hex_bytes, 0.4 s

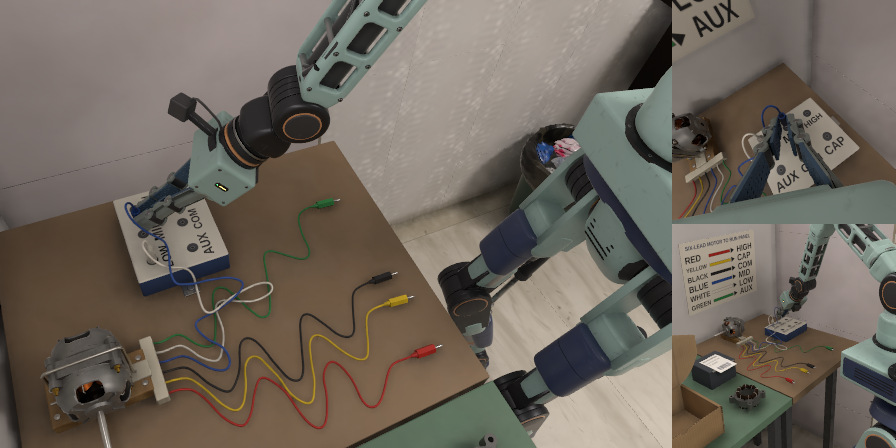R -201 612 473, -71 71 -5, -7 0 100, 12. Base. Camera 705, 8 79 61, 100 -10 0

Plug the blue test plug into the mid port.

7EE80181B800800800FFF800800800
